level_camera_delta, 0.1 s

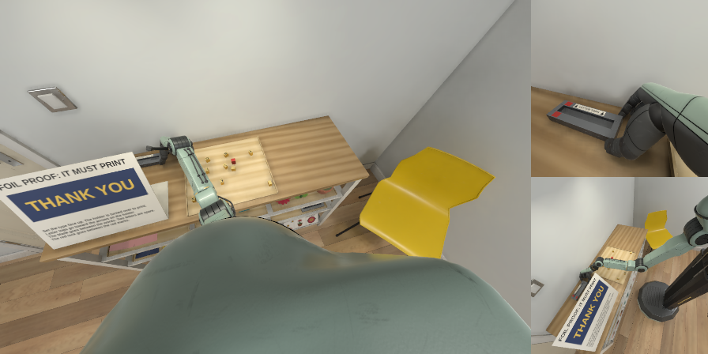R -516 719 559, -56 82 -15, -29 -3 96, 32, tips 23 21 149, 20 90 150, 8 54 76, -14 51 68. Base. Camera 739, 0 85 52, 100 0 0

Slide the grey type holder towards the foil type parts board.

R537499509500500499485t496524495i503476495m500499501r500499501 B500500500
